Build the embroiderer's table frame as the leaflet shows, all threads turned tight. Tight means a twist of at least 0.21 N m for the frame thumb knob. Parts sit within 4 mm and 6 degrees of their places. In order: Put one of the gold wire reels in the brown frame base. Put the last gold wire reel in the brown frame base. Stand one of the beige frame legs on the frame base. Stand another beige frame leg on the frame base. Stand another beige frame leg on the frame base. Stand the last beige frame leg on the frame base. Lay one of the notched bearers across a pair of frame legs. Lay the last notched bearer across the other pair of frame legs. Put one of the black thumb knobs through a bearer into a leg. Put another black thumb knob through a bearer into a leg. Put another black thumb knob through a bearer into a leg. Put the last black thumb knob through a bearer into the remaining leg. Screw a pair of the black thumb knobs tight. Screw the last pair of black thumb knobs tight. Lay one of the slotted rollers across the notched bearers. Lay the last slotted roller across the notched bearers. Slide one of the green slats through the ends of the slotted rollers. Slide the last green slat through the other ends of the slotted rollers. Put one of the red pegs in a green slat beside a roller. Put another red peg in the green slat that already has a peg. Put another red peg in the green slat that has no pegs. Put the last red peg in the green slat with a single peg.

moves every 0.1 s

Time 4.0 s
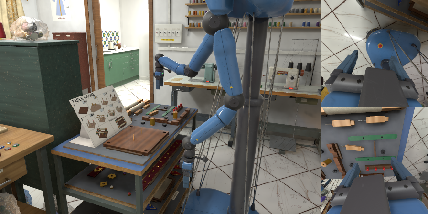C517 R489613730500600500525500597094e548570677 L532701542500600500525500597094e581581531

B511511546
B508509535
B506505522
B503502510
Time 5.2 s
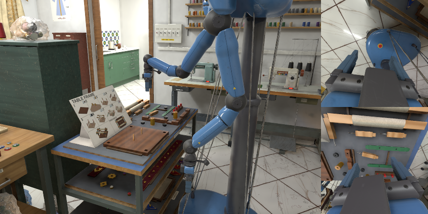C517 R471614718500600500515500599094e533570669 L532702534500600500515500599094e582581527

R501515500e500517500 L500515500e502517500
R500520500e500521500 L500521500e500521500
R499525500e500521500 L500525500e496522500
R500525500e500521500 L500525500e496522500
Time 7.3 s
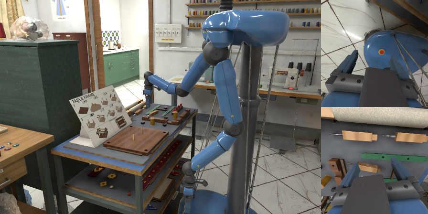C517 R472645716499600500515500599094e534603668 L532734535500600500515500599094e582613527

R504493463499497506500
R505492453499495509483
R505493446499494512500
R505493443499493513481
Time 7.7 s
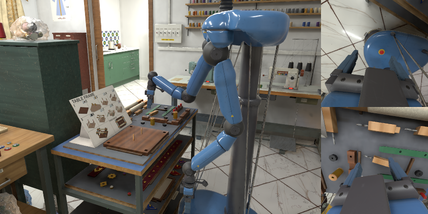C517 R474642697486599499508502600077e544611656 L532734535500600500515500599094e582613527

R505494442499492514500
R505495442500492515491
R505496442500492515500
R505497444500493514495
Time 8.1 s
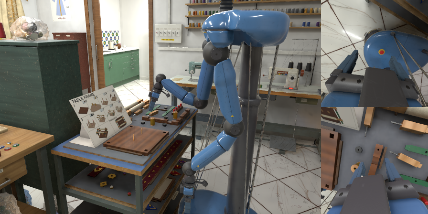C517 R476639671465594496495502600059e563617642 L532734535500600500515500599094e582613527

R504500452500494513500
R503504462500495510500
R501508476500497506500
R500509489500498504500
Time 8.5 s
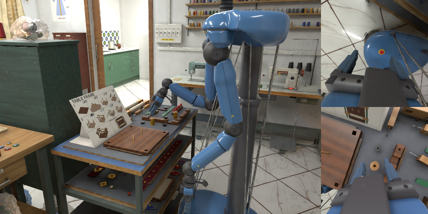C517 R478640654452587494488500599054e578617636 L532734535500600500515500599094e582613527

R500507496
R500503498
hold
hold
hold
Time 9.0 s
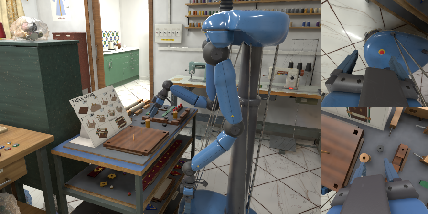C517 R478642653450587493487500599054e580617635 L532734535500600500515500599094e582613527

hold
hold
R496495495
R492491488
R488494482500501500500
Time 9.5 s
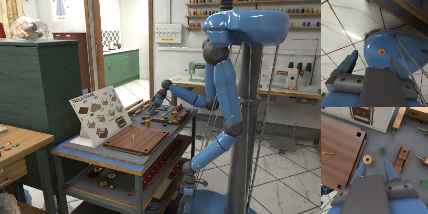C517 R475640649450587494488500599054e578617636 L532734535500600500515500599094e582613527

R485500479
R489504484
R495506492
R498504497500500500500
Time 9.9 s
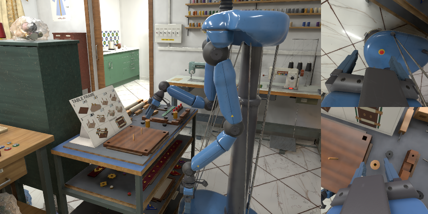C517 R471642643451587494488500599054e575617637 L532734535500600500515500599094e582613527

R499502499
hold
hold
hold
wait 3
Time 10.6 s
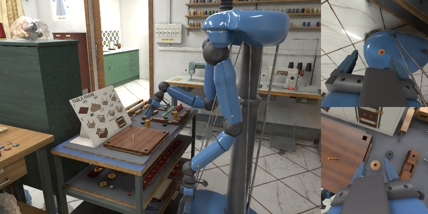C517 R471642643450587494488500599054e575617637 L532734535500600500515500599094e582613527

R501508500
R501517500
R500520500
R500520500
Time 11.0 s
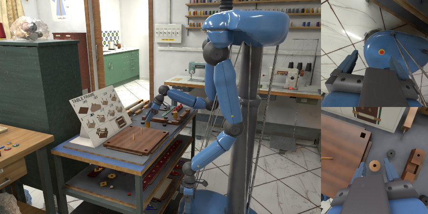C517 R471649643451587494488500599054e577617637 L532734535500600500515500599094e582613527

R501517500
R501513500
R500507500
hold
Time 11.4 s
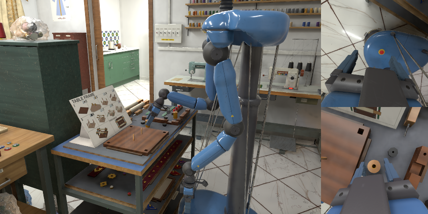C517 R471654643451587494488500599054e578617637 L532734535500600500515500599094e582613527

hold
R500499500500500500460
R500499500500500500460
R500500500500500500460
hold
R500500500500500500460
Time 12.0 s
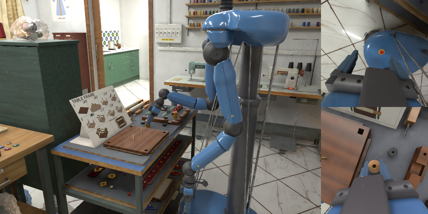C517 R471654643451587494488500599029e578617637 L532734535500600500515500599094e582613527

R500500500500500500471
hold
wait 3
R500487499
R499475497
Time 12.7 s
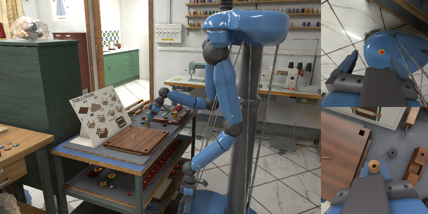C517 R471650643450587494488500599029e578617637 L532734535500600500515500599094e582613527

R497469489500498500500
R494469479500496499500
R490474464500494499500
R487479451500493500500
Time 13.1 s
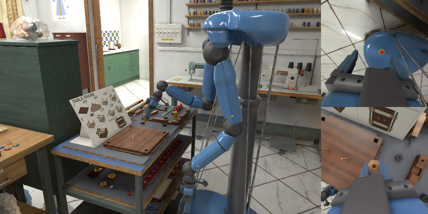C517 R468638630452587491481500598029e571617638 L532734535500600500515500599094e582613527

R485484444500491500500
R483488440499490500500
R483491439499490500500
R484494440499490500500
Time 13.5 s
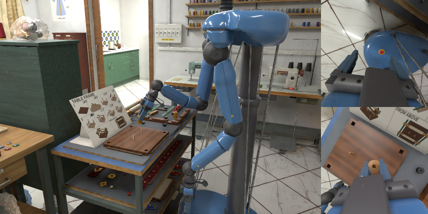C517 R461633604453587484467500595029e559616634 L532734535500600500515500599094e582613527

R485497444499491500500
R486499450499492500500
R489502459499493501500
R492505469499495501500
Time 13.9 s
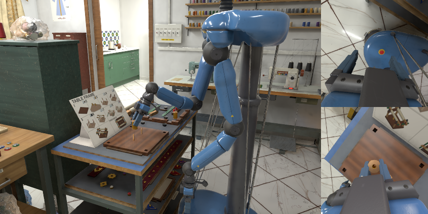C517 R456633585455587479458500591029e549614627 L532734535500600500515500599094e582613527

R494507481
R497508491500498500500
R499506497
hold
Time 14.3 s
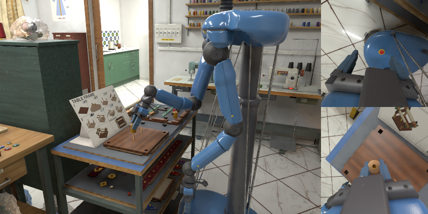C517 R454636579456587477455500589029e547613626 L532734535500600500515500599094e582613527

hold
R500500500
hold
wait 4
R500505501
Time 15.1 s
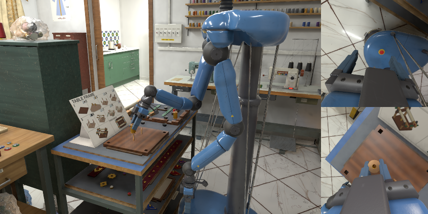C517 R454637579456587477455500589029e547613626 L532734535500600500515500599094e582613527

R500510501
R501511500
R501512500
R500516500
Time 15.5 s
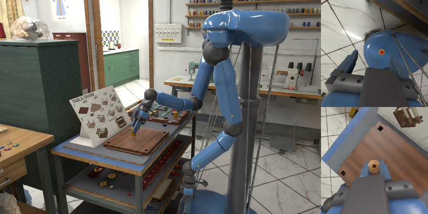C517 R454642579456587477455500589029e549613626 L532734535500600500515500599094e582613527

R500518500
R500517500
R500514500
R500508500
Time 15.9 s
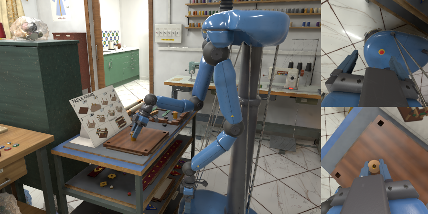C517 R454649579455587477455500589029e550614627 L532734535500600500515500599094e582613527

hold
R500502500
hold
R500502500500500500519
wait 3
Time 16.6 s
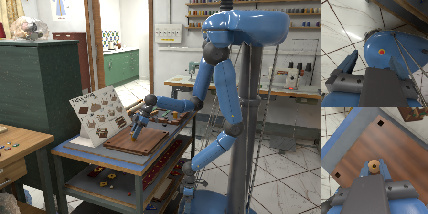C517 R454649579455587477455500589034e551614627 L532734535500600500515500599094e582613527

hold
R500500500
R501497501
R503488501
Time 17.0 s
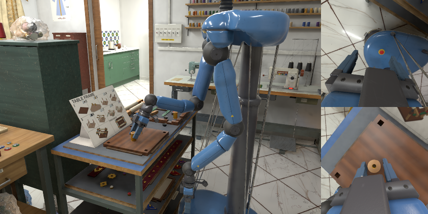C517 R454649579455587477455500589048e551614627 L532734535500600500515500599094e582613527

R505478503500501500500
R509473509500503499500
R514474516501506498500
R521479528502512496500
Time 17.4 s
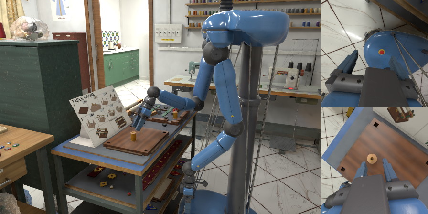C517 R458639583455587480459500591048e552614628 L532734535500600500515500599094e582613527

R527484539502517494500
R530490547502521494500
R532494553503525495497
R533498555504527496500
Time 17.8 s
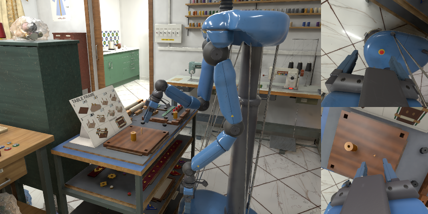C517 R471634603459591496489500599048e561616633 L532734535500600500515500599094e582613527

R533500555505527497500
R533501555505527498500
R533501555505527499500
R533502555506527501500
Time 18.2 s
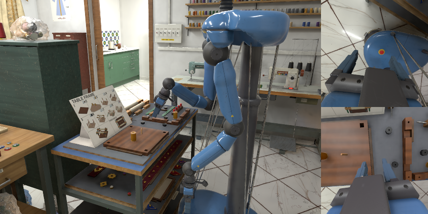C517 R487634631465591520535492593045e574617638 L532734535500600500515500599094e582613527

R533503555507527503500
R533503555507526504500
R533503555507526506500
R533504555507526507500
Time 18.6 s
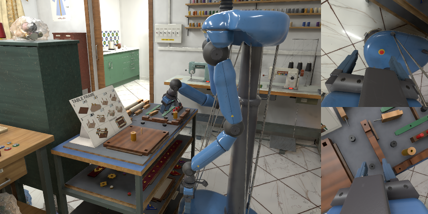C517 R502635655471586542569489571045e590615641 L532734535500600500515500599094e582613527

R533504555508525508497
R532505555509524510500
R531506553509523511500
R528507545508520510500
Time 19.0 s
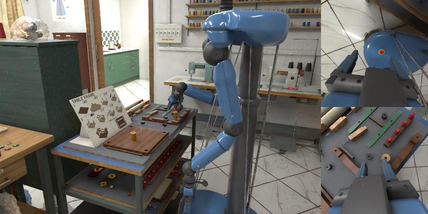C517 R516637678477576560591494541042e606611635 L532734535500600500515500599094e582613527

R523509536506515509500
R515510524504510506500
R507509512503505503500
R503506506502502501500
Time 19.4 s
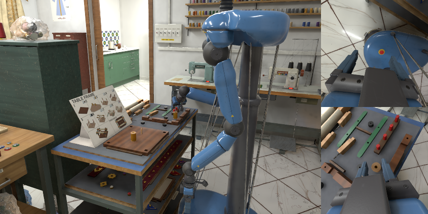C517 R521641687480571567596500529042e610608628 L532734535500600500515500599094e582613527

R501503503501501501500
hold
hold
hold
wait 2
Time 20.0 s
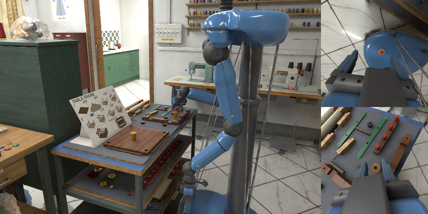C517 R522642688480571568596500529042e611608628 L532734535500600500515500599094e582613527

R500508500
R500517499
R500520499
R500520500
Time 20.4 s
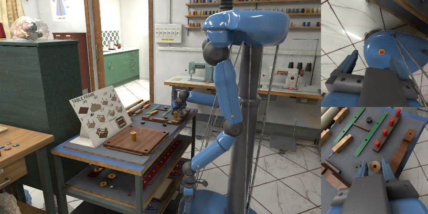C517 R522649687480571568596500529042e611608628 L532734535500600500515500599094e582613527

R500517500
R500513500
R500507500
hold
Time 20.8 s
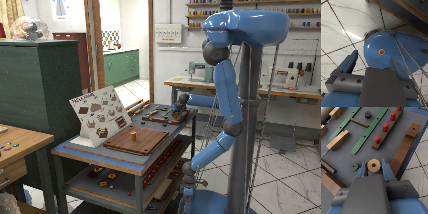C517 R522654687480571568596500529042e611608628 L532734535500600500515500599094e582613527

hold
R500500500500500500460
R500500500500500500460
R500500500500500500460
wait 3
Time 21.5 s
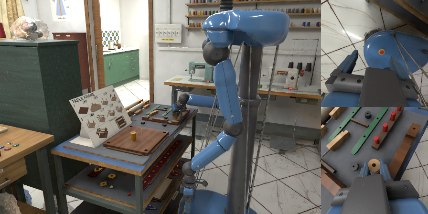C517 R522654687480571568596500529029e611608628 L532734535500600500515500599094e582613527

R500499500500500500470
hold
hold
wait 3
R499489498
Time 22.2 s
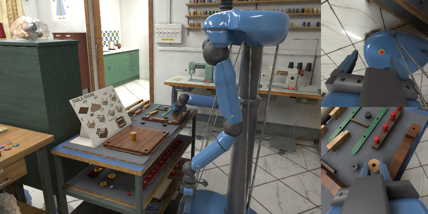C517 R522653687480571568596500529029e611608628 L532734535500600500515500599094e582613527

R496479494499498499500
R488478483498494498500
R479481472497490498500
R471485460496486498500
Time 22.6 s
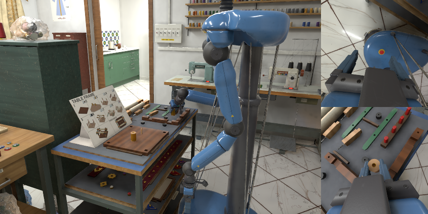C517 R516645680475573564593499537029e610609633 L532734535500600500515500599094e582613527

R466487452496483498500
R463488448496481498500
R462489447496480498500
R462491447497480499500
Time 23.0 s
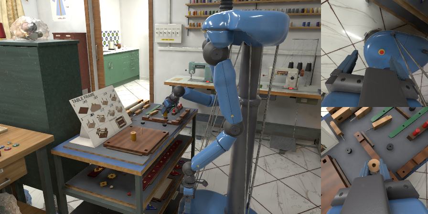C517 R499639655460577549577499564029e599613643 L532734535500600500515500599094e582613527

R462492446498480500500
R462492446499480501500
R462492446499480502500
R462492446500480503500
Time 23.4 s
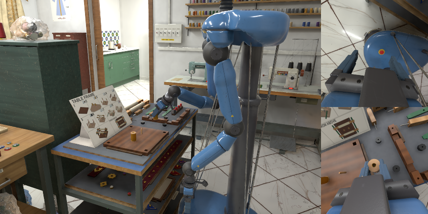C517 R484636634448577536558500582029e584616643 L532734535500600500515500599094e582613527

R462493447501481504500
R465495451501482504500
R469496456501484504500
R475499464502487504500
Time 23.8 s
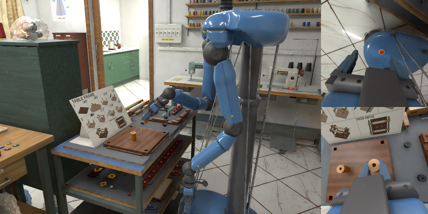C517 R468633610435573521532501595029e572617638 L532734535500600500515500599094e582613527

R480502472502490503500
R487505482501493502500
R493507491500496501500
R497505497
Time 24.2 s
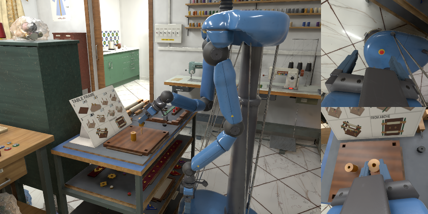C517 R463636603432571516523500597029e568617635 L532734535500600500515500599094e582613527

R499502499
hold
R500500500500500501500
hold
